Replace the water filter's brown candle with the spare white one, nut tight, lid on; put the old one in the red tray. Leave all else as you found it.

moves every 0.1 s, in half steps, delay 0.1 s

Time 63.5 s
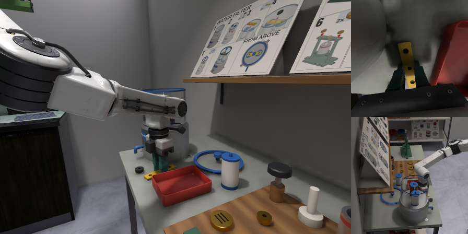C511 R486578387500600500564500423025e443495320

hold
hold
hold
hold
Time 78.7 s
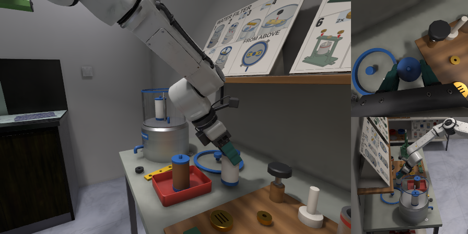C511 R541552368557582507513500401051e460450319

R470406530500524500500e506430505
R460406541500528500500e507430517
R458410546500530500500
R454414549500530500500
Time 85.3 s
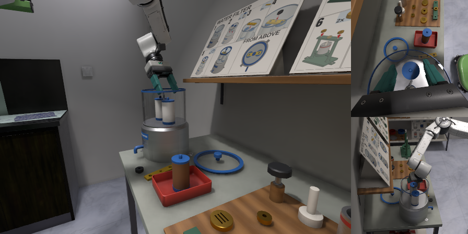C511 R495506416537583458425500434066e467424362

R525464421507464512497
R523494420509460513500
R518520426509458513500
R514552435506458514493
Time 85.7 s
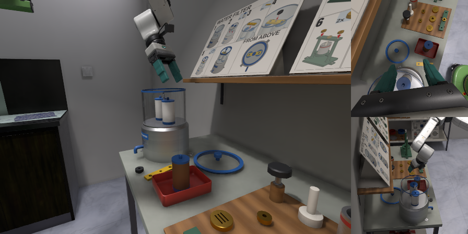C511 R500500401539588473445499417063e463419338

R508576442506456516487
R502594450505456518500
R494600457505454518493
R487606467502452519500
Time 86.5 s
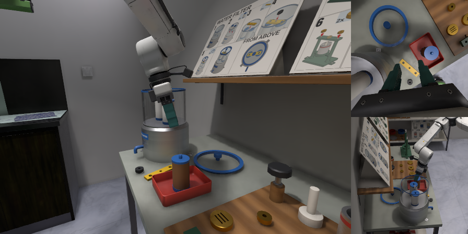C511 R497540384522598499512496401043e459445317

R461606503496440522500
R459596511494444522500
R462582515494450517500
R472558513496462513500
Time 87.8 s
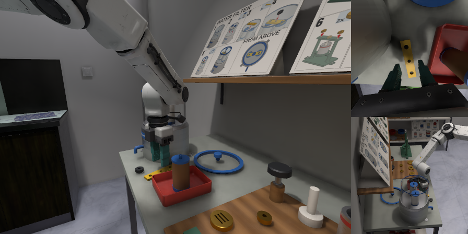C511 R486569387500600500564500423043e460463325

R497544501500500500493
R498540499
R500528500
hold
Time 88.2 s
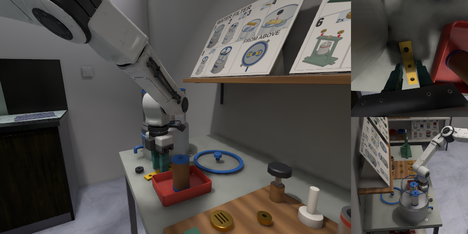C511 R485577387500600500564500423036e460469327

R500504500
hold
R500500500500502500464
hold
R500500500500500500500
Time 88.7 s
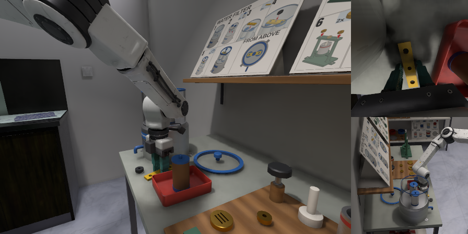C511 R485578387500600500563500423036e460469327

hold
hold
hold
hold
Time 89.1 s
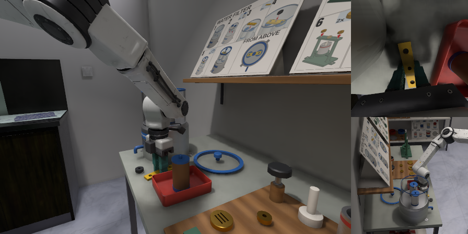C511 R485578387500600500564500423026e460469327

hold
R500486500
R500470500
R500444496500496500500
R498422490500492500500
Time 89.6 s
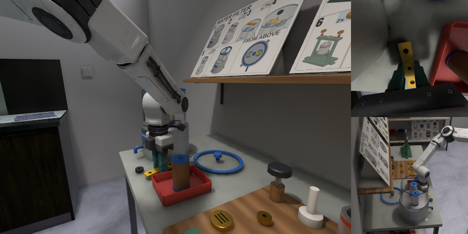C511 R485572387500600500564500423025e460465325

R499404479500486500500
R498394472499480502500
R499390470501474503500
R497390474501470503500
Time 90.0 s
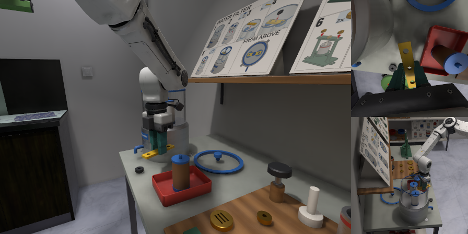C511 R485551382500600500574500433025e459449317

R500388482500466500500
R501386489500464500500
R501386498499462502500
R503388508499460502500
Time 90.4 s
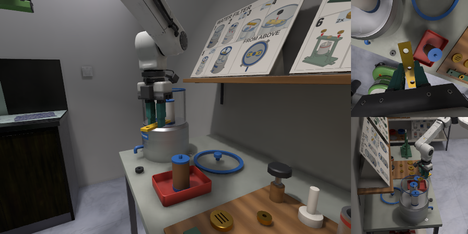C511 R485527380500600500589500454025e455433311

R506392521500456500500
R505400531500454500500
R506414547500456500500
R505432563500456500500
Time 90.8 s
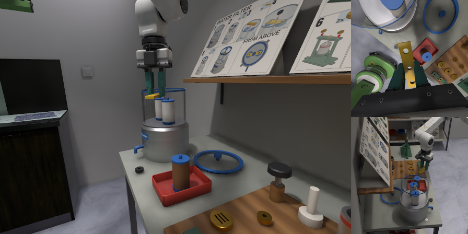C511 R486506386500600500599500485025e455422314

R503454580500458500500
R504472593500460500500
R505490605500460500500
R504502611500462500500
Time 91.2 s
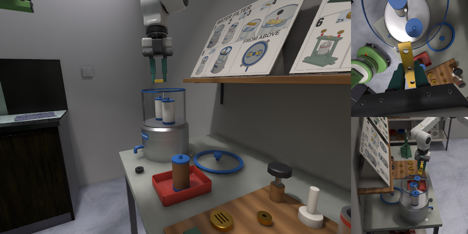C511 R487500405500600500599500515025e461422329

R505508614500464500500
R503512608500466500500
R503526586501472498500
R501538558501482498500
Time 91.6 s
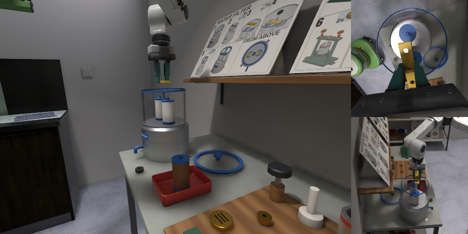C511 R488503426500600500592501538025e467427349

R501538530
R501530512500496500500
R500516500
R499506497
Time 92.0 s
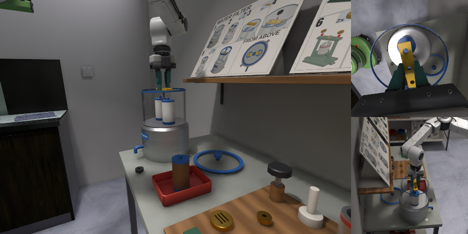C511 R488509430500600500591500542025e468431353

hold
R500500500
hold
R500500500
R500504500
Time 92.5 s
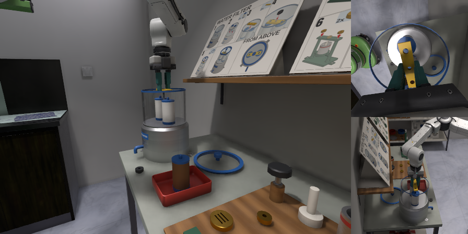C511 R488510430500600500591500542025e468431353

R500508500
R500510500
R500510500
R500508500
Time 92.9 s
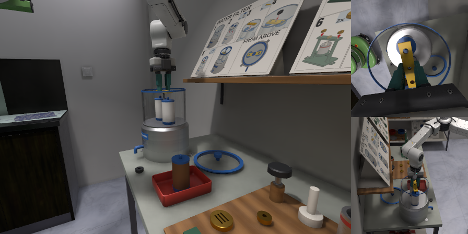C511 R488512430500600500591500542025e468433353

R500508500
R500510500
R500510500
R500510500
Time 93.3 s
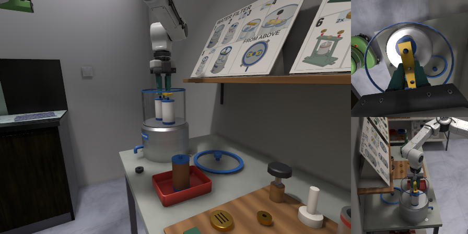C511 R488514430500600500591500542025e468434353

R500510500
R500510500
R500510500
R500510500
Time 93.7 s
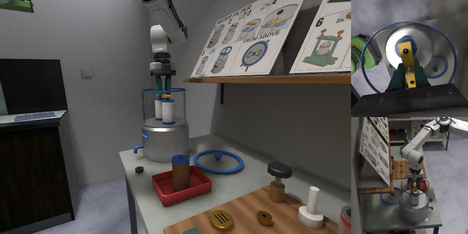C511 R488516430500600500591500542025e468435354

R500510500
R500510500
R500512500
R500500500
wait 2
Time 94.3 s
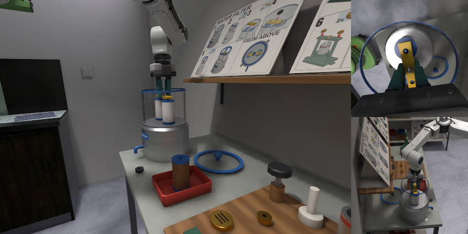C511 R488517430500600499591501542025e468435354

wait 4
R500504500
hold
hold
R500506500
hold
hold
hold
R501506498
R499506497
R498506499
hold
R497504501500500500500
R497506501
R499506502
R501506503
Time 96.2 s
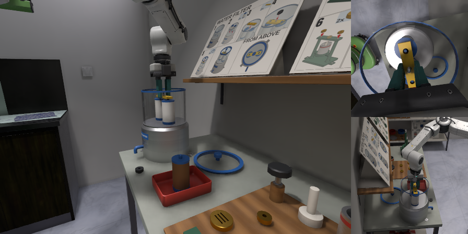C511 R488517430500600500591500542025e468435354

hold
R504506502
hold
R504504500
hold
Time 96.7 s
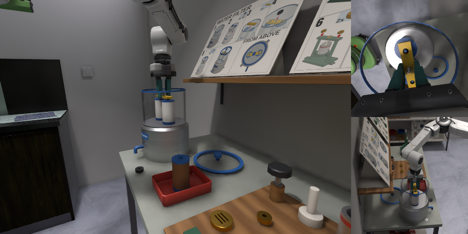C511 R488517430499600500591501542025e468436354

R504506497
R504506495
R504504495501500498500
R503506495
R501506494
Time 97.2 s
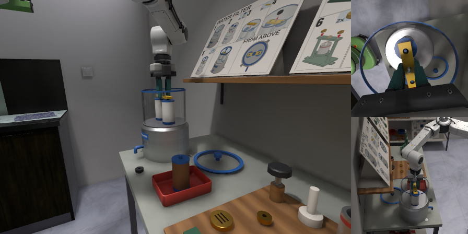C511 R488517430500600501591500542025e468436353

R500506496
R497506496
hold
R495506497
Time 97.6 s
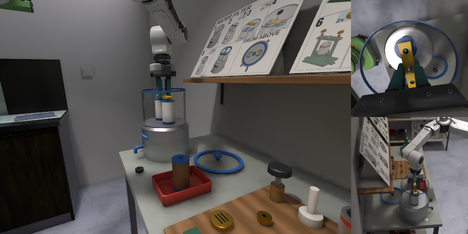C511 R488517430500600501591499542025e468435353

R496506500
R495506502
R496506503
R497504505
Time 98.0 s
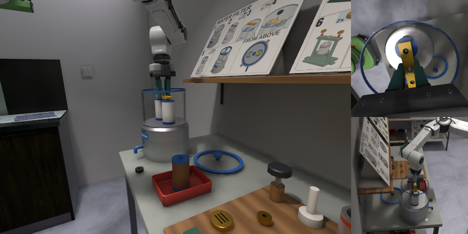C511 R488517430500600500591500542025e468436353

R499500502
R499502502
R500504500
R500506500
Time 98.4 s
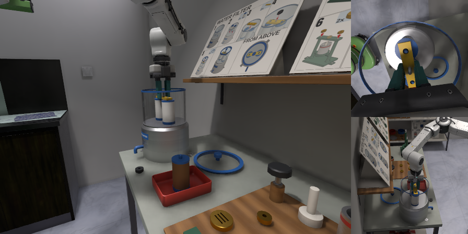C511 R488518430500600500591500542025e468436354

R500506500
R499508502
R500510500501500498500
R500508500
hold
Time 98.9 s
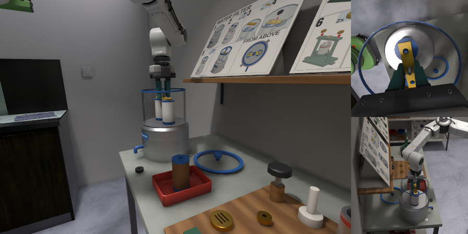C511 R488518430500600500591500542025e468436354

R500506500498500499500
R499506497
hold
R500500500500500500500
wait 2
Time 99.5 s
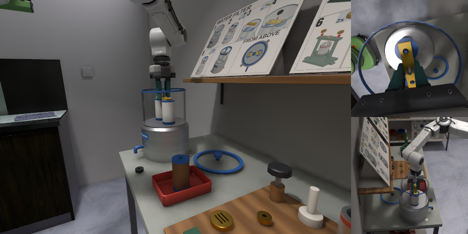C511 R488518430500600500591500542025e468436354

hold
hold
R500500500500500500514
hold
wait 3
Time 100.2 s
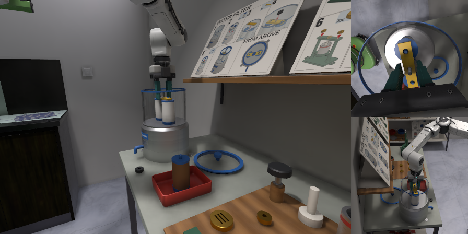C511 R488518430500600500591500542039e468436354

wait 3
R500488500
R500472500
R499448497
R496434489500498500500
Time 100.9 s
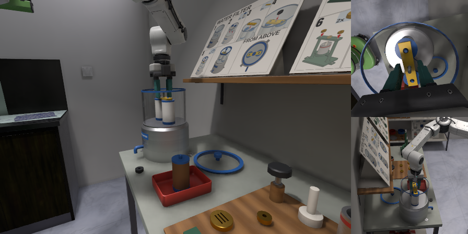C511 R488514430500600500591500542039e468433353

R488434465500494500500
R477450438500490500500
R469468414500486500500
R463484402499484502500
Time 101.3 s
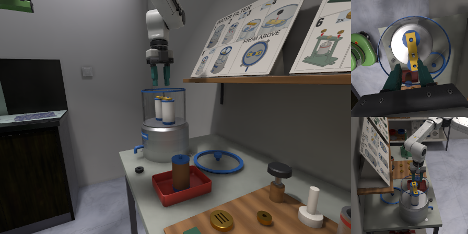C511 R485502421501600500588499547039e465425340

R462498399499484502500
R463510402499484502504
R462538413499484502500
R464566429499486502505
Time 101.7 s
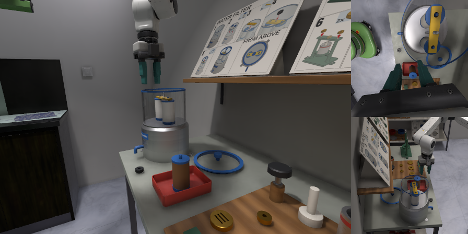C511 R477503401501600500582499557039e459424321

R471588450500486500500
R478598472500486500500
R485606486500484500500
R487608494500484500500
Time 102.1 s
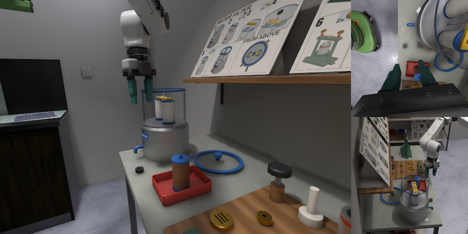C511 R471522392500600500576500565044e458435316

R487608496500484500500
R487608496500484500500
R488608497500484500500
R488606497500484500500
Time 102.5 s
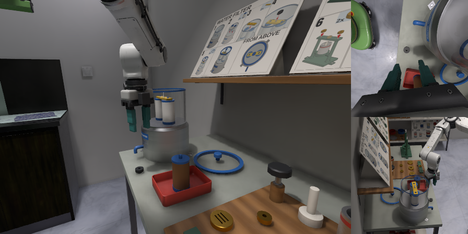C511 R469545391500600500567500574044e460449319

R489598495500484500500
R491584496500486500500
R492560498501492498500
R494538499501496498500
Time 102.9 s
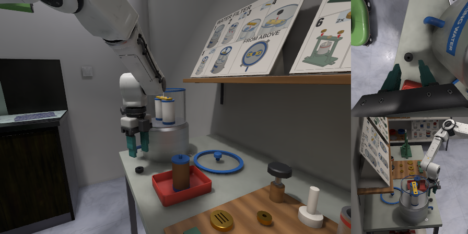C511 R467564390499600500559500581044e460460322

R498516499500498500500
R500504500
hold
hold
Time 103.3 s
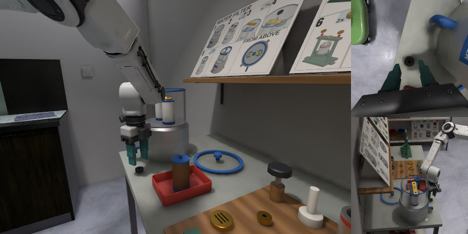C511 R466568390500600500558500581044e460462323

R500508500
R500518500500500500496
R500534500
R500542500500500500495
R498538499
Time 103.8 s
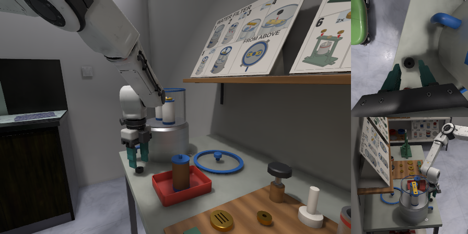C511 R466573390500600500558500581040e459466324

R500526500
R500512500
R500504500
hold
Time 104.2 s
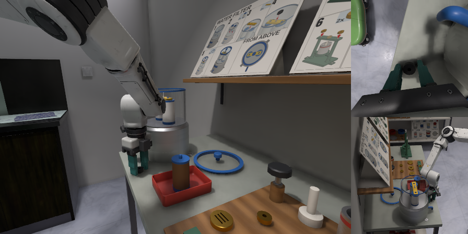C511 R466577390500600500558500581039e459468325

R500500500500500500461
hold
hold
hold
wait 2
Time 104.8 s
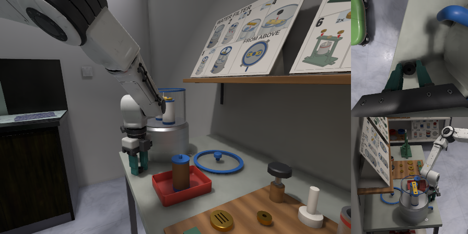C511 R466578390500600500558500581029e459468325

hold
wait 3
R500486500e499494493
R500470500e501484489
R500444500500496500500e504464487
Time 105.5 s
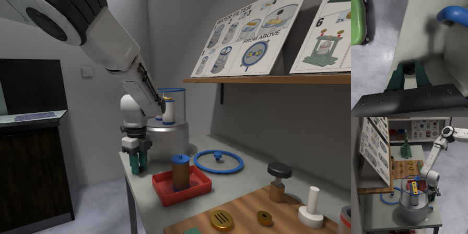C511 R466576390500600500558500581028e459467324

R502422501500490500500e507444486
R503404504500478500500e508432488
R504394506500466500500
R503390508500460500500
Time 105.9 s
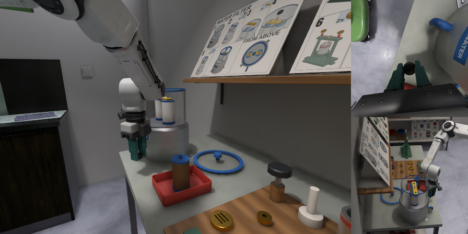C511 R467559391500600500549500587028e460453321

R505388509500460500500
R505388509499460502500
R505388507499458502500
R505388509500458500500
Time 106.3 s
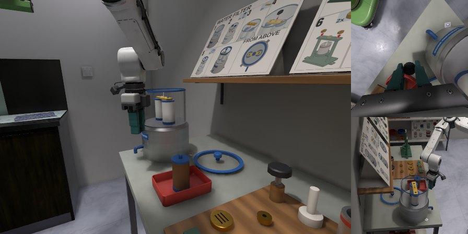C511 R468536392500600500521500598028e460436320

R505390512500458500500
R511394523500458500500
R518400536500458500500
R528412556499460502500
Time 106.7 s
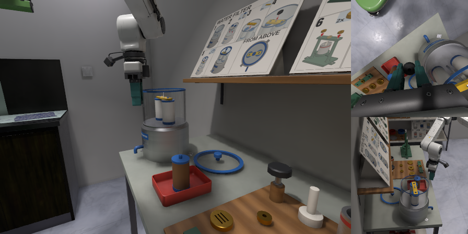C511 R470513396500600500491500600028e458423320

R536428571499460502500
R544456584500458500500
R549482591501456498500
R551500596501458498500
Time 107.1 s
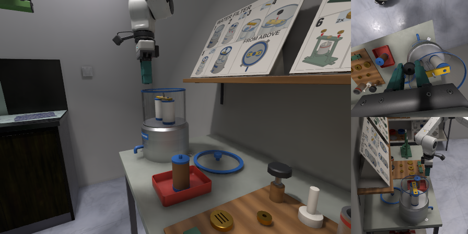C511 R478500411499600500461500592028e463422335

R549510595501460498500
R539526575499468497500
R527538549499480497500
R515540523501490498500
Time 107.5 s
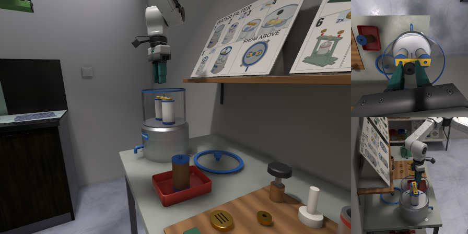C511 R487504428500600500439500579028e467429351

R505532507
R502518501
hold
hold
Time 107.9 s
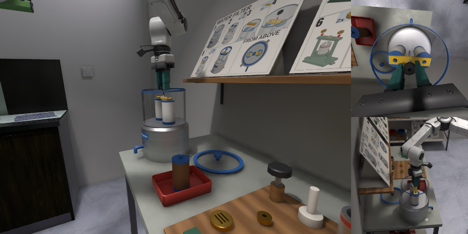C511 R488509430500600500437500578028e468432352

hold
R498502499
R498506499
R498508499
R498508499
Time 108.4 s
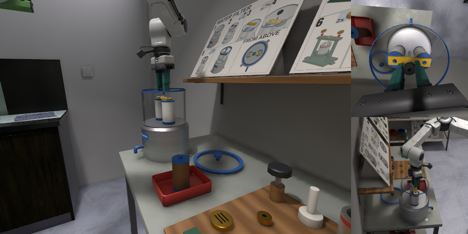C511 R488510430500600500437500578028e468432352

R500510500
R500512500
R500510500
R501510498
